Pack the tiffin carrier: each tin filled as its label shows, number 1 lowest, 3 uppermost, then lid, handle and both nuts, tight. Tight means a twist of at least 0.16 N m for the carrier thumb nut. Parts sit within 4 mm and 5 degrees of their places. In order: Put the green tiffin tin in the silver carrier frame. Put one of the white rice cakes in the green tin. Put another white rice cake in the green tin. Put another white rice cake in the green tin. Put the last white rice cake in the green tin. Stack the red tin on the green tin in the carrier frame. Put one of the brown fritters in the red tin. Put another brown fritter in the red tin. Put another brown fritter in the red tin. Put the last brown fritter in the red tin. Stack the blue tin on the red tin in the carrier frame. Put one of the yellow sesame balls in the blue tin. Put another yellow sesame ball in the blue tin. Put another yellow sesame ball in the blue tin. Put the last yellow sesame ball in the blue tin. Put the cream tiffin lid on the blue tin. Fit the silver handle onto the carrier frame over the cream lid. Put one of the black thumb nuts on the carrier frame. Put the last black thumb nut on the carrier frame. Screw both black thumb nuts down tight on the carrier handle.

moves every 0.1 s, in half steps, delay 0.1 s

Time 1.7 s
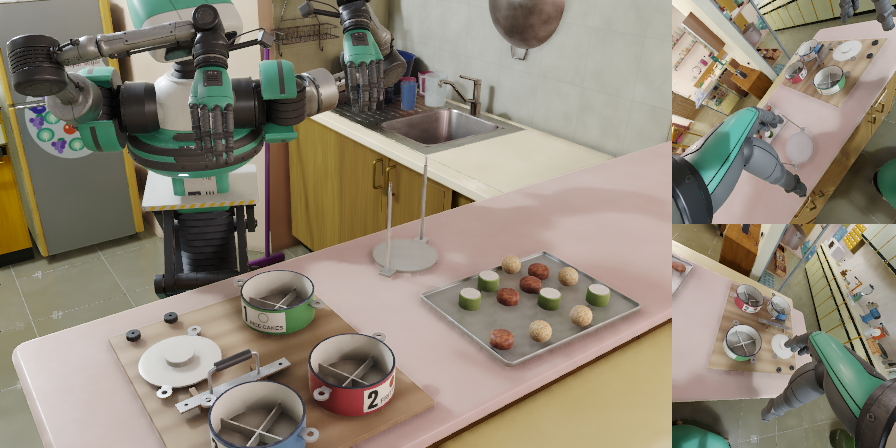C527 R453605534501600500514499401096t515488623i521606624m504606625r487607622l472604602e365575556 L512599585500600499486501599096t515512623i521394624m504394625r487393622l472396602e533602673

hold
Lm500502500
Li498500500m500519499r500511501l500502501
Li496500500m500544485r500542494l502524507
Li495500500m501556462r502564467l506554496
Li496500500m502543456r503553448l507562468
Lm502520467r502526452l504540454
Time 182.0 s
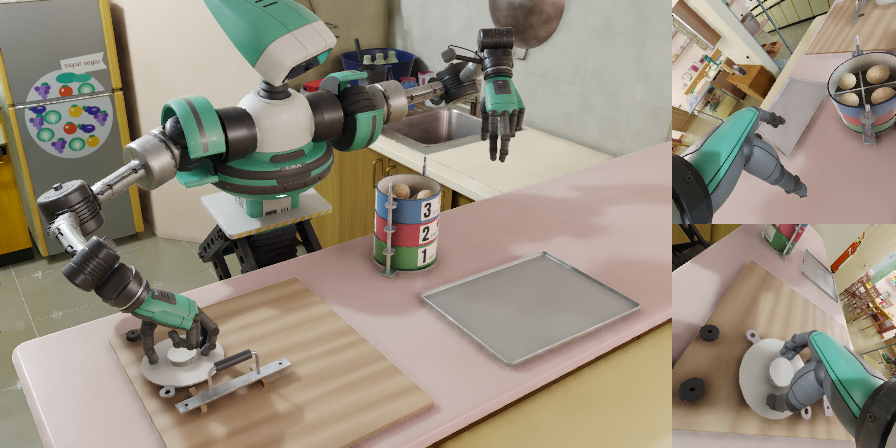C527 R438669467500600500594500534065t515506624i524586625m506586625r490540566l479539559e380635527 L584622576500600500497500600096t515512623i523398625m506394625r490460566l479461559e582615673

R505444502m500499500
R505456502
R503476501500502500500m500498500
Rm500499500
hold
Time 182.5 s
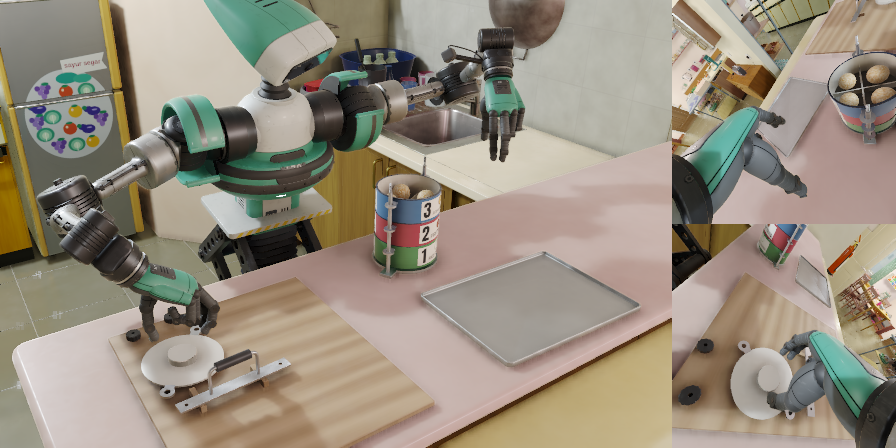C527 R439658467500600500594500533063t515507624i524586626m506586625r490540566l479539559e381632525 L584622576500600500497500600096t515512623i523398625m506394625r490460566l479461559e582615673

hold
hold
R501518502
R501536502500498500500
R500542500
R500540500
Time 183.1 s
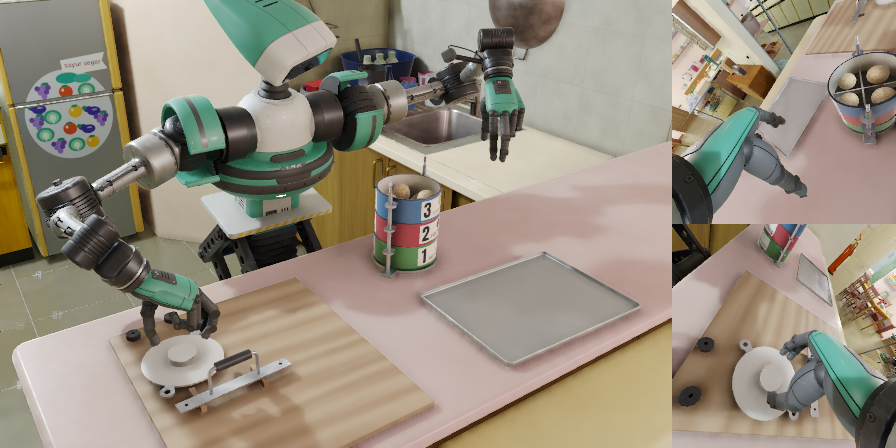C527 R439662467500600500594500534063t515508624i524586626m506586625r490540566l479539559e380633526 L584622576500600500497500600096t515512623i523398625m506394625r490460566l479461559e582615673

R500532500
R498522501
R498510501
hold
hold
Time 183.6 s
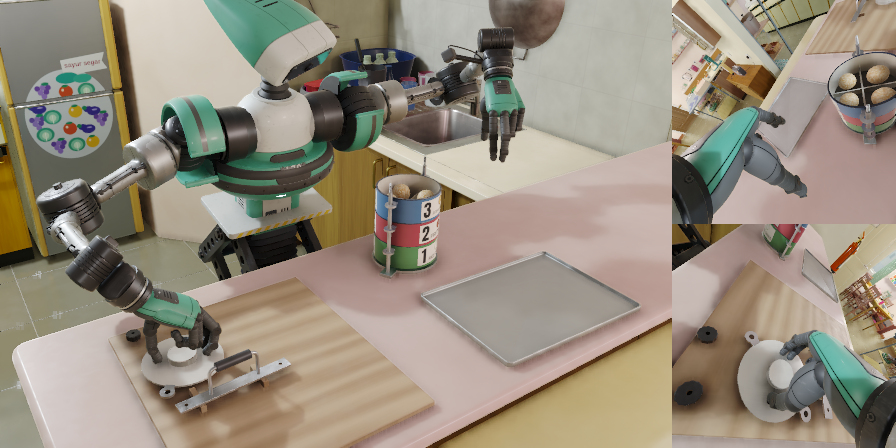C527 R439669467500600500594500534063t515508624i524586626m506585625r490540566l479539559e379635527 L584622576500600500497500600096t515512623i523398625m506394625r490460566l479461559e582615673

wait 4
R500502500
hold
Rm501500501
hold
hold
Rt500506500i500496500m500495500
hold
Rt500506500i500496500m500495500
Rt500505500i500495500m500495500
Rt500504500i500495500m500495500
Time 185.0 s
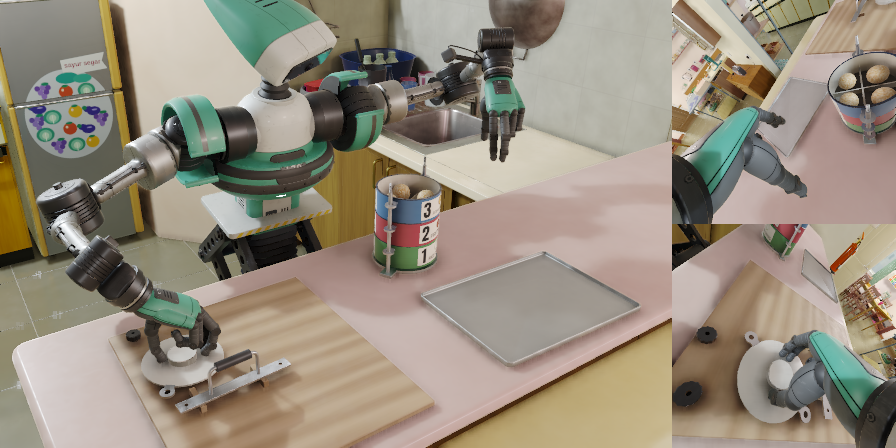C527 R439669467500600500594500534052t515514624i523581626m507581625r490540566l479539559e379635527 L584622576500600500497500600096t515512623i523398625m506394625r490460566l479461559e582615673

Rt500504500i500495500m500495500
Rt500499500i500495500m500495500
Ri500494500m500495500
Ri500494500m500495500
Ri500494500m500498500
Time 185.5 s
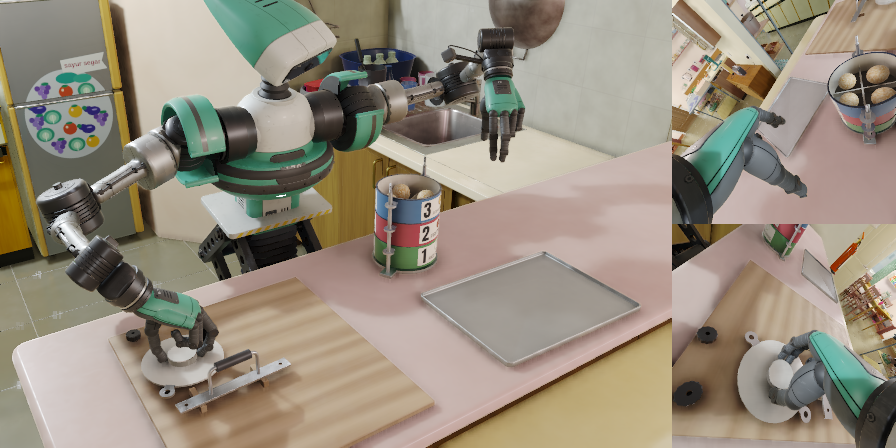C527 R440669467500600500594500534045t515514624i524574626m507574625r490540566l479539559e379635527 L584622576500600500497500600096t515512623i523398625m506394625r490460566l479461559e582615673

Ri500494500m500501500
Rt501505500i500498499m500499500
Rt501511499i500496499m500496499r500501498l500500498
Rt501517498i499493498m500493498r500500497l501500497
R499490498
R500468500i499491498m499492498r500500497l501501497
R500454500r500500497
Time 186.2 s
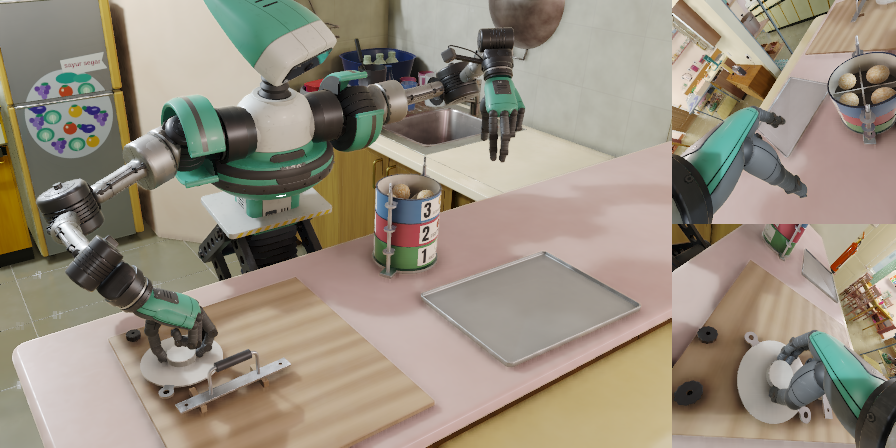C527 R439669467500600501594500534042t515516624i524572625m507573625r490540563l479539557e380635527 L584622576500600500497500600096t515512623i523398625m506394625r490460566l479461559e582615673

R501460502t501515498l500500498
R500474500r500500497l500500498
R500488500
Rr500501497l500501498
hold
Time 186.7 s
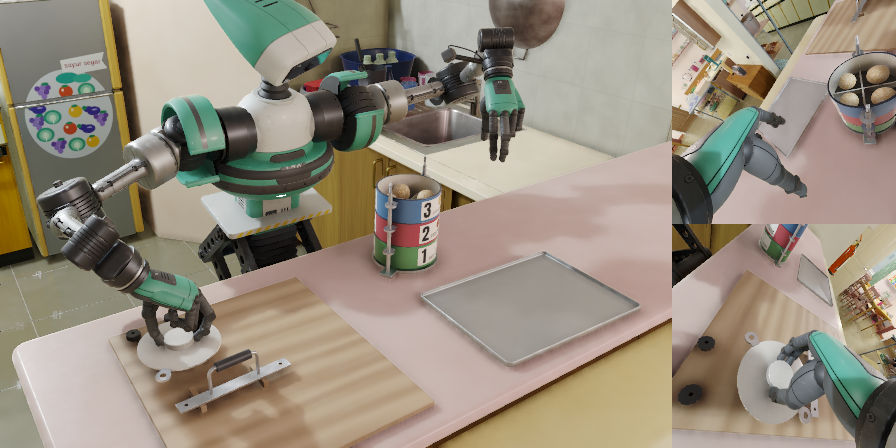C527 R439661467500600500594500534041t515516624i524571625m506573625r490540559l479540554e381633526 L584622576500600500497500600096t515512623i523398625m506394625r490460566l479461559e582615673

hold
Rr500501499l500501498
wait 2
R521484518500502500500r499501499
R545468537500506500500
R561458551500508500500
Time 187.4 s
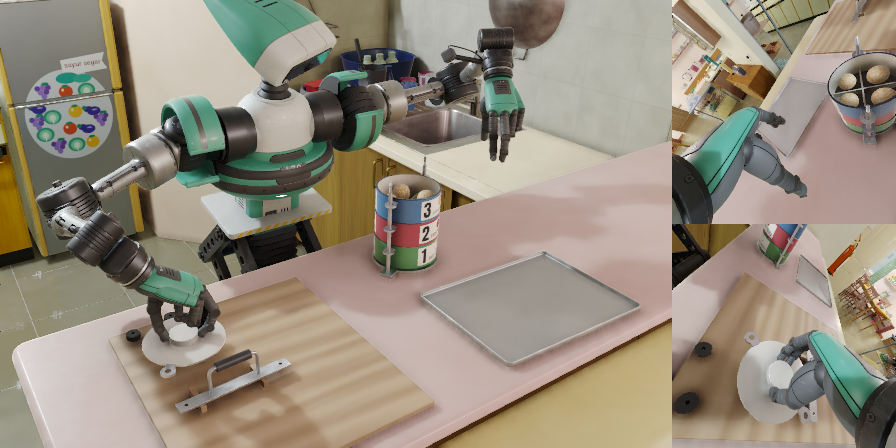C527 R444658471500600500595500532041t515516624i524571625m506573625r490542556l478541551e380633526 L584622575500600500497500600096t515512623i523398625m506394625r490460566l479461559e582615673

R569452556500508500500e499486498
R572450559500508500500
R572450559500508500500
R573452560500508500500
R572452561500508500500
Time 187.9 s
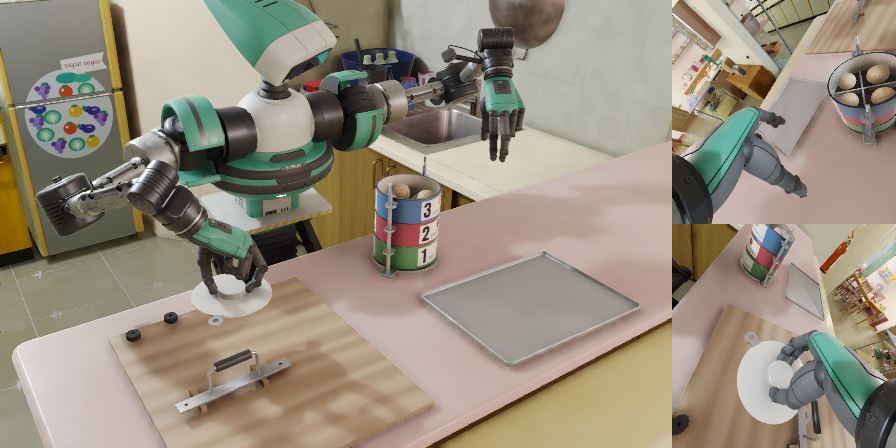C527 R461647485499600500597501525041t515516624i524571625m506573625r490542556l478541551e381631525 L584622576500600500497500600096t515512623i523398625m506394625r490460566l479461559e582615673

R572452561500510500500
R572452561502510499500
R570454562502508499500
R571456564500508500500
R570458567500508500500e549482478
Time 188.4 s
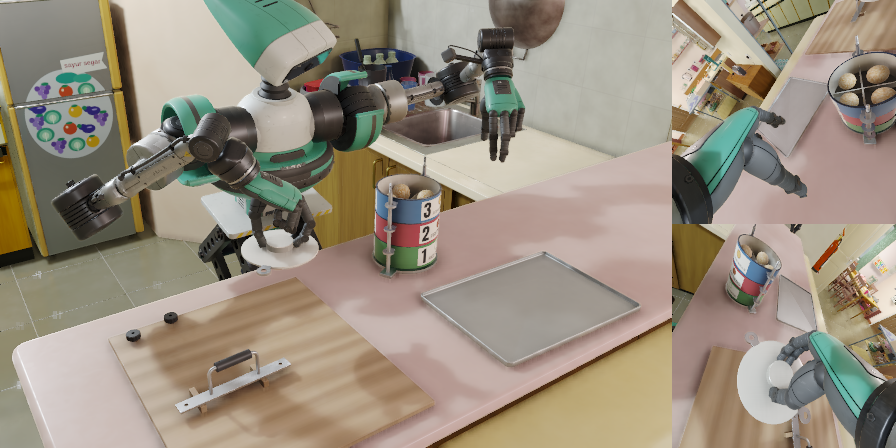C527 R481634501499600501598501517041t515516624i524571625m506573625r490542556l478541551e391630520 L584622576500600500497500600096t515512623i523398625m506394625r490460566l479461559e582615673

R568458568500510500500e555478480
R568460568500510500500e560478481
R569460570499508498500e564474484
R567462571500508500500
R568462572500510500500
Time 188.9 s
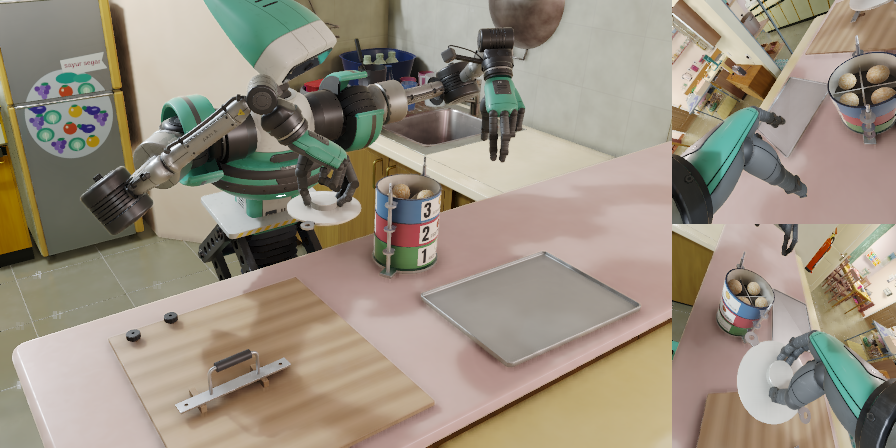C527 R502622522499600500600501508041t515516624i524571625m506573625r490542556l478541551e411622513 L584622576500600500497500600096t515512623i523398625m506394625r490460566l479461559e582615673

R568464572500510500500
R568466572502510499500
R570472571501510497500
R572480570499508498500t500516498m501493499r500501499e572462511
R575494571500508500500
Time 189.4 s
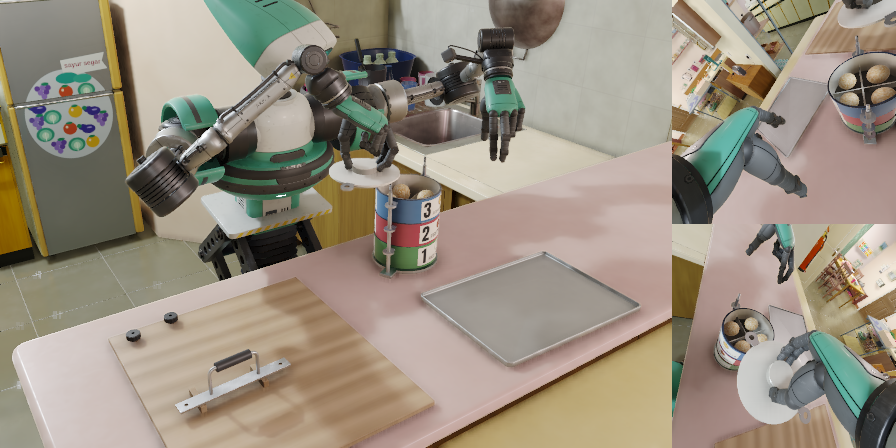C527 R519615539499600501600501500041t515516624i524571625m506573625r490542556l478541551e428615513 L584622576500600500497500600096t515512623i523398625m506394625r490460566l479461559e582615673

R576504570500510500500
R571516564500510500500
R561522554499508498500
R543522538499506498500
R528516526
